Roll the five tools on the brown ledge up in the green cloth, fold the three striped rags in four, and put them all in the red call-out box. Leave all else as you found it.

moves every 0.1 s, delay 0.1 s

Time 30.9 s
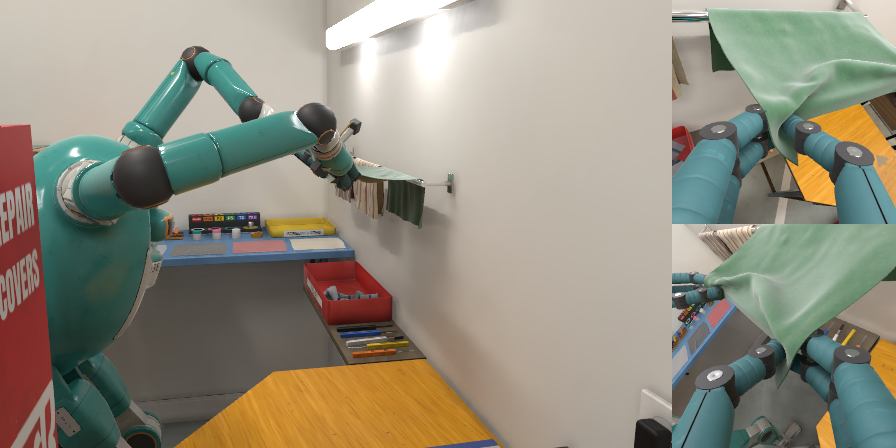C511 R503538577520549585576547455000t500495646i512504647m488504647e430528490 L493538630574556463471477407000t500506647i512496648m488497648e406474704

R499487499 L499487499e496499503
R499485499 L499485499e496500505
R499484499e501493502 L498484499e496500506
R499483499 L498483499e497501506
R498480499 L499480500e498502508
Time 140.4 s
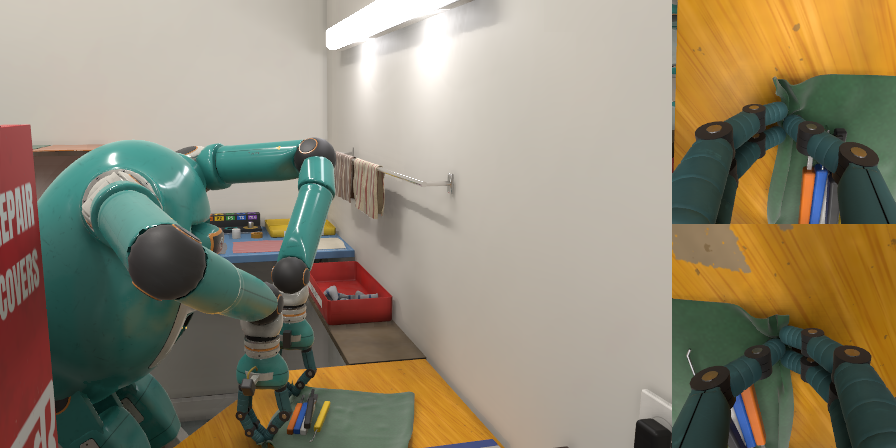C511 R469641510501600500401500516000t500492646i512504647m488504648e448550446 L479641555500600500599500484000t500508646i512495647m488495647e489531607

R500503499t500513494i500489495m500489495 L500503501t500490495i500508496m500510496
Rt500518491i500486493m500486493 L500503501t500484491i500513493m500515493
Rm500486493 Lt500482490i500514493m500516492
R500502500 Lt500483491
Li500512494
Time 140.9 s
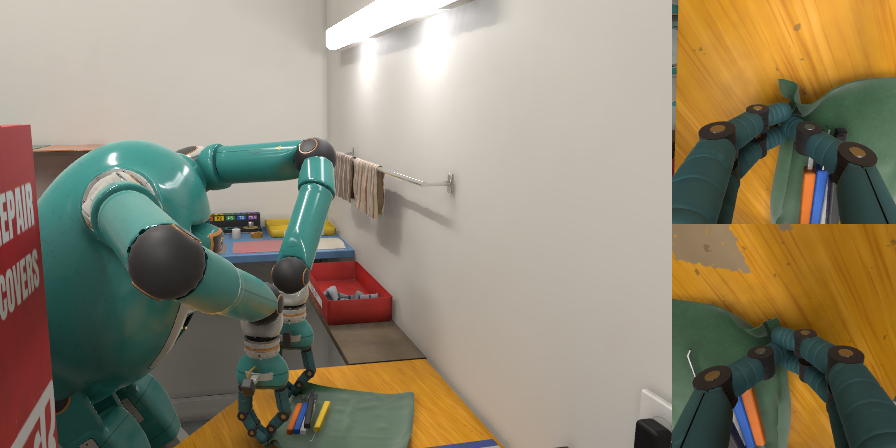C511 R469641510500600500401500516000t500496645i512498645m488503647e448550446 L478641555500600500599500484000t500506645i512498646m488496647e489531607

hold
R500501499 L500501500
R500500499 L500500500
R500498499 L500498501
R500495499 L500496501t500484492
R501493500 L501494500m500510495
R501492500 L501492500500501500500t500490495
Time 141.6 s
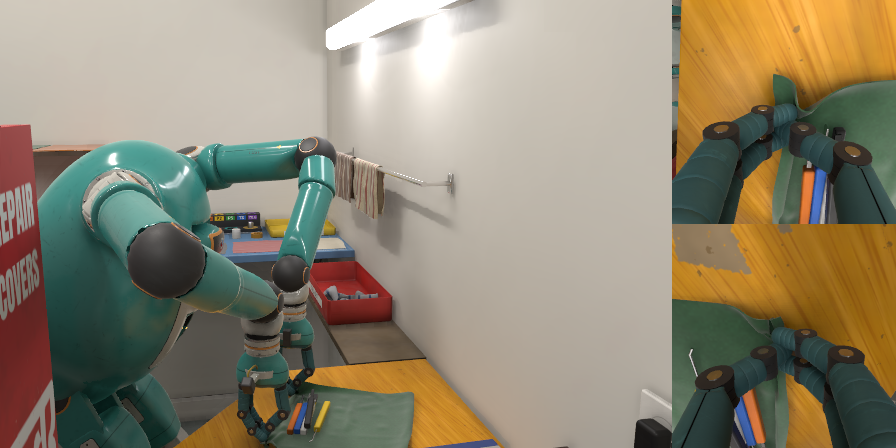C511 R469640510500600500401500516000t500498644i512499645m488497645e448549446 L479640555500600501599500484000t500500643i512502644m488501645e489530607

R501492500 L501492500
R501492500 L501492499
R503492499 L502492499
R504492499 L504493499
R505493500 L505494499
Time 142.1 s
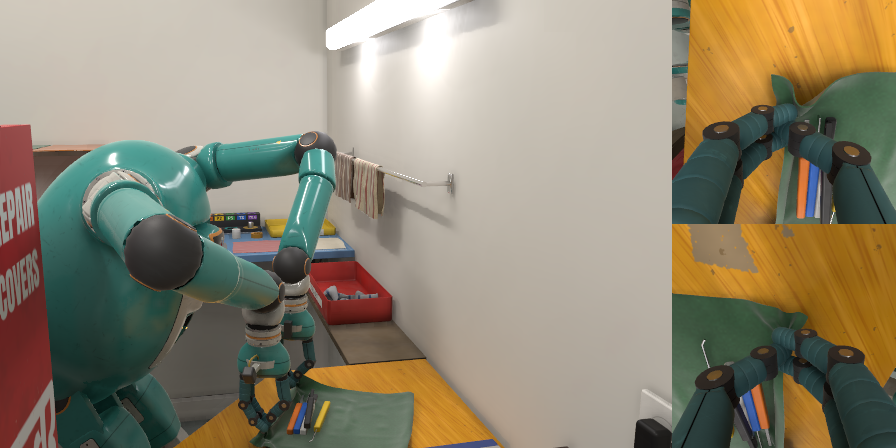C511 R470636509500600500401500516000t500498644i512499645m488497645e447546446 L479635555500600500599500483000t500500643i512502644m488501645e489527609

R506494500 L505494499
R506495500 L504495499
R505497499 L504496499
R503498500t500496502i500505501m500507502 Lt500504502i500495502m500496501
R501499500 L501499500
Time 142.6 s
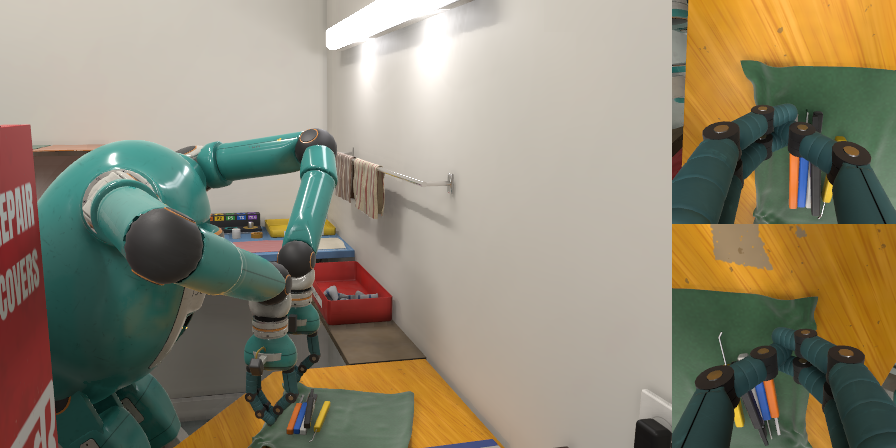C511 R473633509500600500401500516000t500498644i512499645m488497645e447545446 L482633554500600501599500483000t500500643i512502644m488501645e490526610

Rt500497502
Rt500501500i500500499m500502500
Rt500498501i500501501m500504501 Lt500505502i500496502m500497501
Rt500496501i500502501m500504501 Lt500506502i500495502
Lm500497501
Rm500504501
Rt500496500 Lt500506501
hold
Ri500501500
Rm500505502 Lt500505501
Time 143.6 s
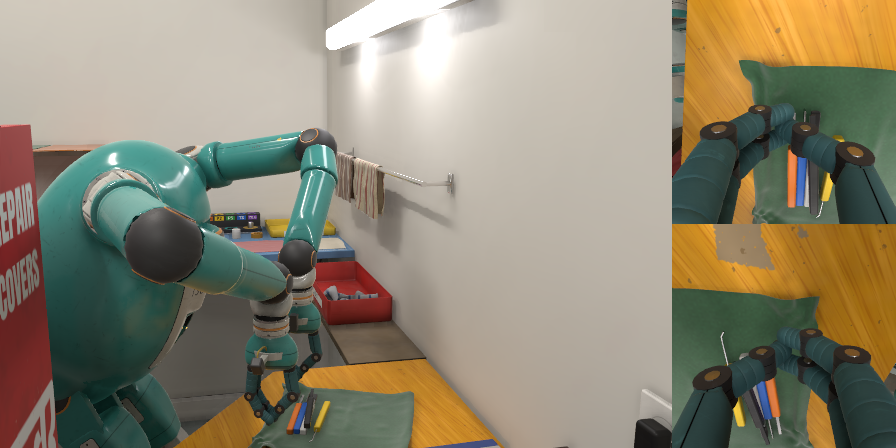C511 R473632509500600500401500516000t500497643i512502646m488500644e447545446 L482632554500600501599500483000t500502642i512500645m488499646e490526610

R500500500500498500500t500493501i500505501m500509502 L500500500499502500500t500508502i500491503m500493502
R499501500500495500500t500482503i500517503m500520504 L499500500499505500500t500520503i500480504m500481503
R498501500500492500500t500476503i500528503m500530504 L498501501500508500500t500525503i500470504m500475503
R498501500500488500500t500473502i500522501m500528502 L498501501500512500500t500528502i500471502m500474501
R498501500500485500500t500483500i500516499m500517499 L498501502500515500500t500517500i500482499m500483499
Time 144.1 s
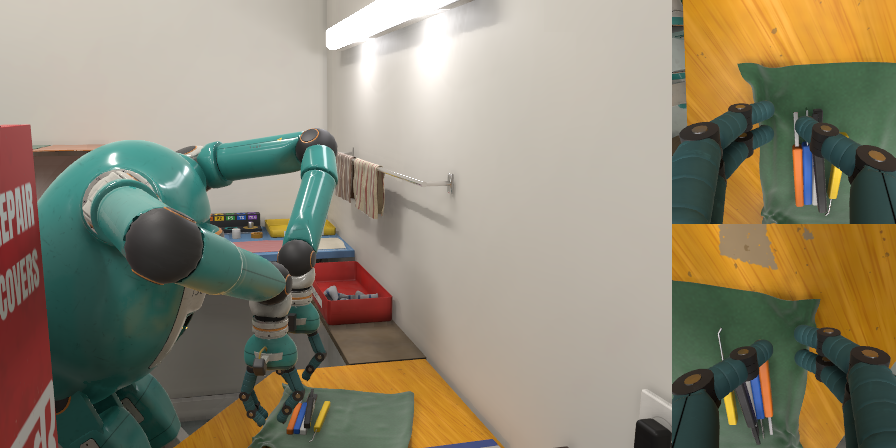C511 R473632509500600500400500507026t500478645i512521648m488521648e447545446 L481632554500600500597500474025t500522645i512479649m488480648e490526610

R497501500500483500500t500492500m500507499 L498501502500517500500t500508500i500492499m500491499
R496501500500482500500 L497502502500518500500i500498499
R497502500500482500500t500501500i500501500 L497502502500518500500t500499500
R498502500500482500500m500499500 L497502502500518500500i500501499m500500499
R498502500500482500500 L497502502500518500500t500499501
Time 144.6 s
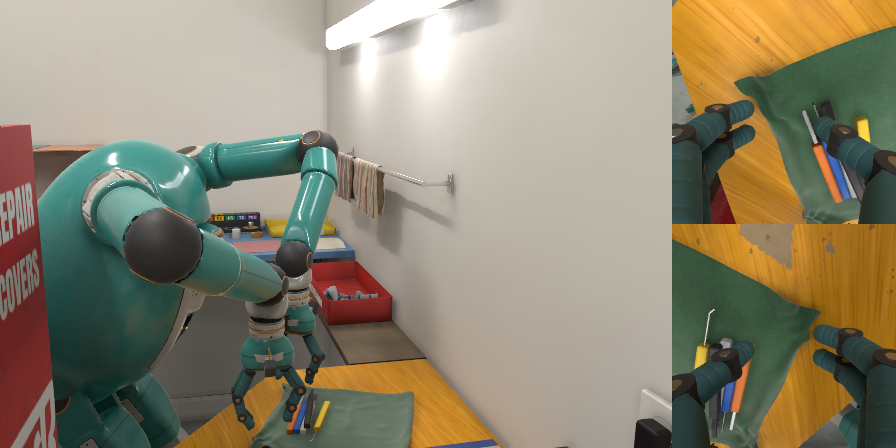C511 R471633509500600500403500474048t500467645i512532647m488532647e447545446 L480633555500600500583500444049t500534645i512468647m488468647e490527611

R497502500500482500500e502497501 L498502501500518500500m500501500
R497502500500482500500t500501500i500499500 L498502501499518500500
R498502500500482500500m500499499 L498502501499518500500t500499500i500501500m500501500
R498502500500482500500t500501500 L498502501500517500500
R498502501500482500500 L498502501500518500500t500499500e500501499
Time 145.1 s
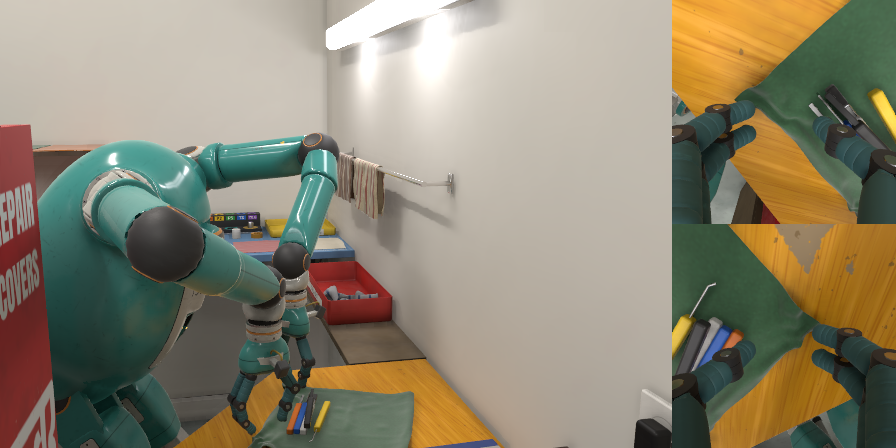C511 R470634509500600500418500443046t500468645i512531647m488531647e448544446 L479634556500600499559499419047t500533646i512469647m488469647e491529612

R498503501500482500500 L498503501500518500500
R498503501500483500500 L498503501500518500500
R498503501500483500500 L498503500500518500500
R497503501501482500500 L498503500500518500500
R497504500501482500500 L498503501500518500500
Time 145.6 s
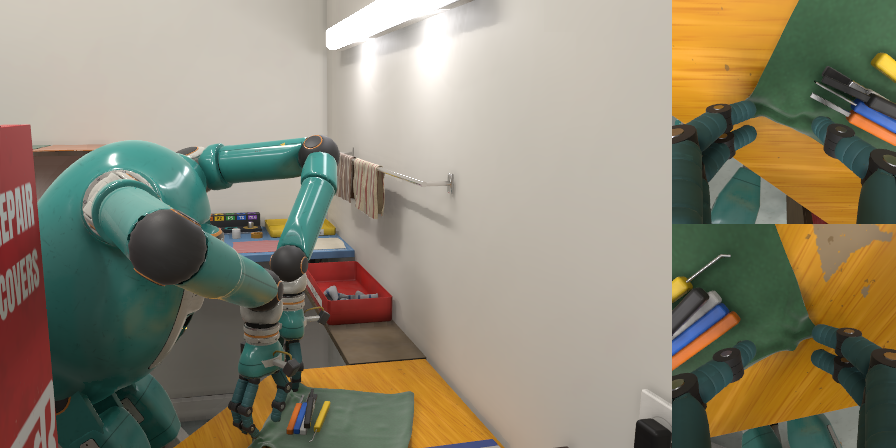C511 R469636510500600499441500419046t500468645i512531647m488530646e448545446 L478636557500600500528499404046t500532645i512469647m488469647e491530612

R498504500500482500500 L498504501500518500500
R499504501500482500500 L498504500500518500500
R499503501500483500500e504499502 L499504500500517500500e499501497
R498503500500485500500 L499503500500515500500
R499503501500487500500 L499503500500512500500
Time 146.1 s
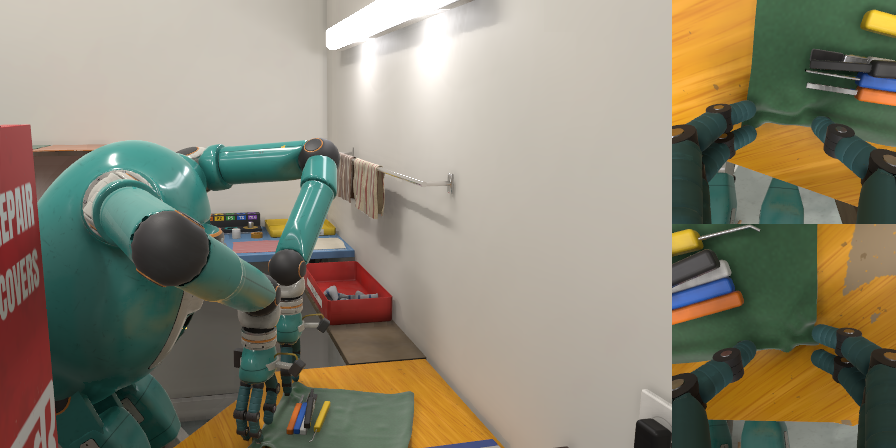C511 R468638510500600500471500404046t500468645i512531647m488530646e449546447 L477638557500600500495500400046t500532645i512469647m488469647e491531612

R499502501500490500500 L499502500500509500500
R500501500500495500500 L499501500500506500500
R500500500500498500500
hold
R500500500
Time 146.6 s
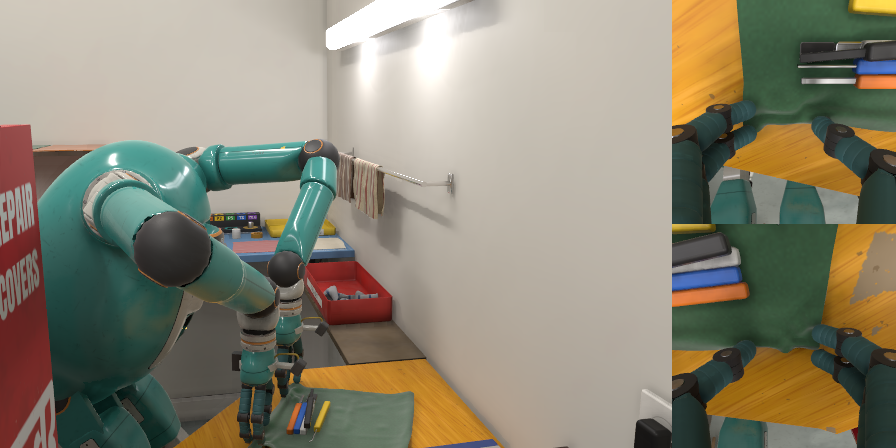C511 R467639510500600500484500401046t500468645i512531647m488530646e450546447 L476639557500600500483500401046t500532645i512469647m488469647e491532611

hold
R501502500 L501502500
R502504501 L502504499
R503505501 L503505499
R503505501 L503505499
R502503500501501500500 L502503499
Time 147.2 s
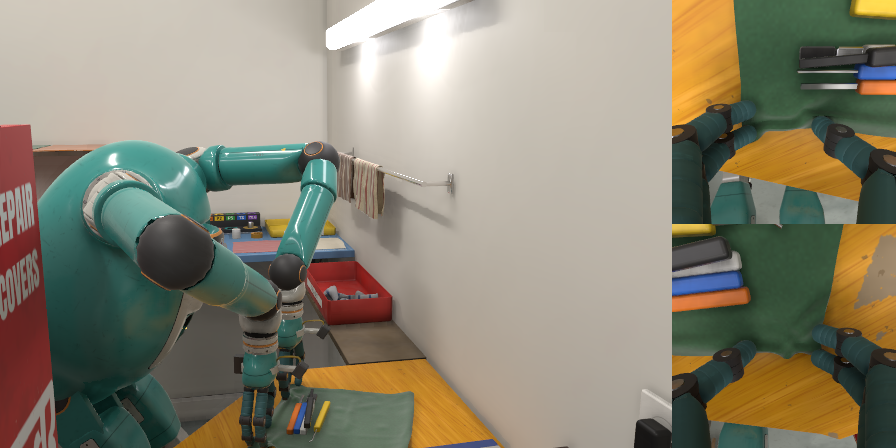C511 R468640511500600500483500401046t500468645i512531647m488530646e450547447 L477640556500600500483500401046t500532645i512469647m488469647e491533611

L501501499
R500500500500500500500
hold
hold
hold
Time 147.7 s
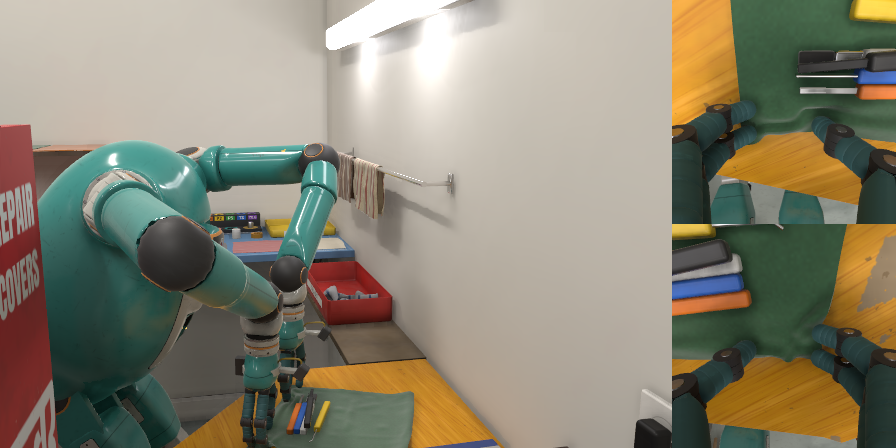C511 R469641511500600500483500401046t500468645i512531647m488530646e451548448 L478641556500600500483500401046t500532645i512469647m488469647e491534611

R500501500 L500501500
R500502500 L500502500
R500503500 L500503500
R500503500 L500503500
L500503500500500501500
hold
L500502500m500501500
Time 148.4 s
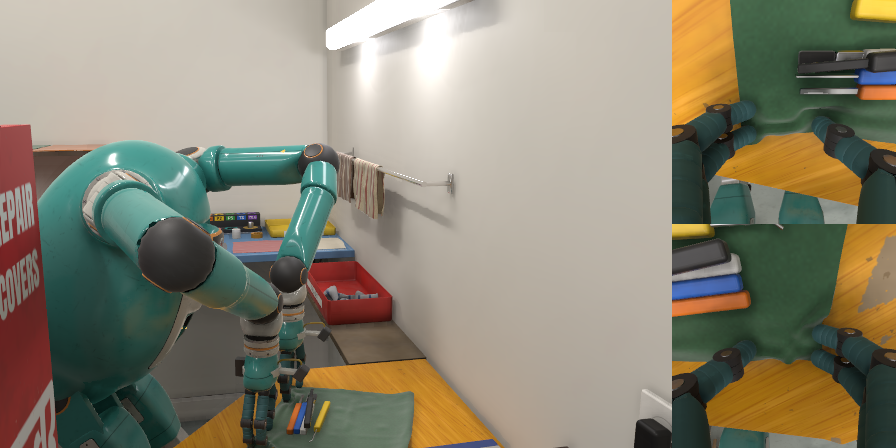C511 R469641511500600500483500401046t500468645i512531646m488530646e451548448 L478641556500600500483500401046t500532645i512469647m488469646e491535611

L500502500500500500500
Ri500499500 Li500501500
hold
Rt500505500i500495500m500496500 Lt500495500i500505500m500505500
R500502501t500512500i500489500m500489500 L500502499t500488500i500512500m500512500
R500502502t500512500i500489500m500489500 L500502498t500488500i500512500m500512500
R501502503t500512500i500489500m500489500 L500503498t500488500i500512500m500512500
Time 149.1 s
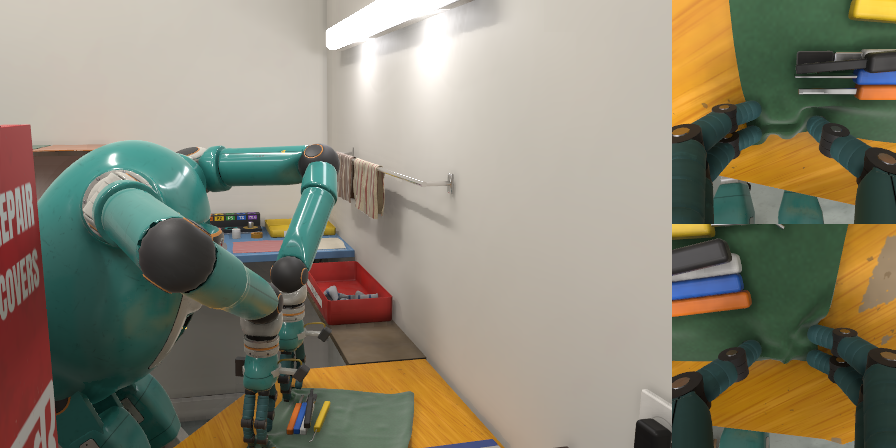C511 R469641511500600500483500401033t500474646i512525646m488524646e451548448 L478641556500600500484500401033t500526646i512476647m488476646e491535611

R501502502t500505499i500498500m500498500 L500503498t500494498i500503499m500503499
R500503501t500511496i500494498m500494498 L500503499t500487496i500507498m500507498
R500503501t500517493i500489496m500489496 L500502499t500481493i500511496m500511496
R500502502t500517494i500489497 L499502498i500511497
R501501503i500492498m500492498 L499502497i500508497m500508497
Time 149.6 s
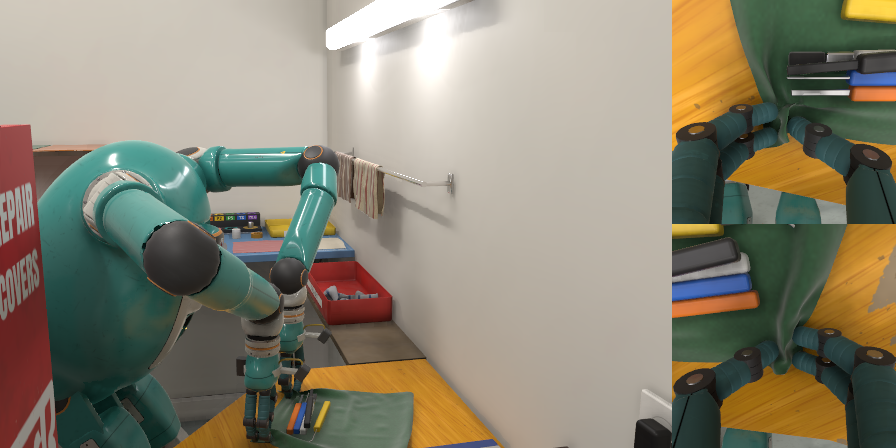C511 R469642513500600500483500401005t500490641i512512644m488512644e452549448 L478641554500600500484500401002t500508641i512489644m488490644e491535610

R501501503t500506498i500495499m500495499 L499501497i500506499m500505499
R500501503t500505499i500496499m500495499 L500501497t500497500i500503500m500503500
R500502503t500503500i500497500m500496500 L500502497t500499500i500502500m500502500
R500503503t500501500i500498500m500497500 Lt500500501i500501500m500501500
Rt500499501i500500501m500499500 L499503498t500502502i500499501m500500501
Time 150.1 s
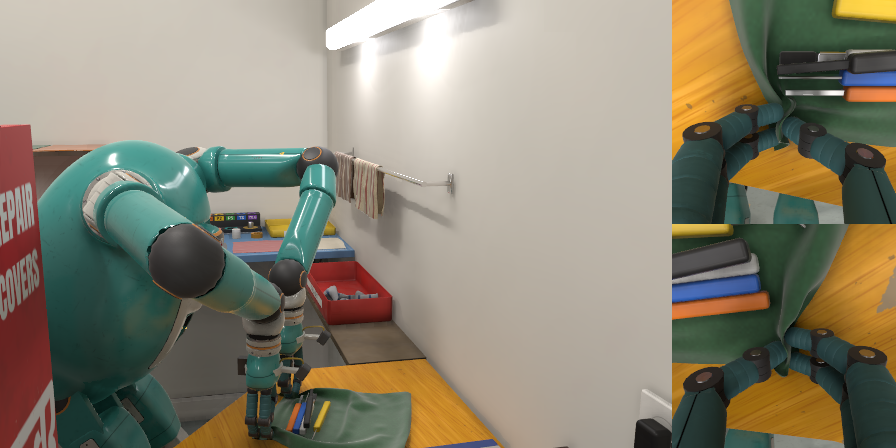C511 R469642514500600500483500401000t500494641i512509644m488509644e453550449 L477642553500600500484500401000t500507642i512491644m488491644e491536608

Rt500498502i500501502m500500501 Lt500503502i500498501m500498501
R500503500t500497502i500502502m500501501 Lt500504502i500498502
Rt500497502i500503502m500502502 L500503500m500498502
R500503500t500497502 Lt500504502i500498502
Rt500496502m500502502 Lt500504502m500498502
Ri500503502
hold
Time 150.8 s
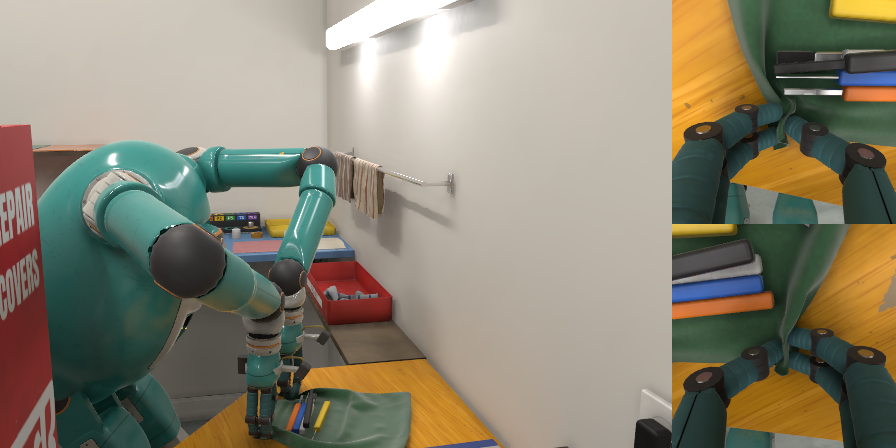C511 R469642515500600500483500401001t500492643i512509645m488510645e454551450 L477641552500600500484500401002t500509644i512491645m488491645e490536608

hold
Rm500502501
hold
Rt500499501i500501501m500500501 Lt500500501i500499501m500500501
R500503500t500504498i500497499m500497499 L500503499t500495499i500503499m500503499
R500503501t500510496i500493498m500492498 Lt500490496i500508497m500508497
Rt500512495i500491497m500491497 L499503498t500488494i500510496m500510496
R501502501m500492497 L499502499
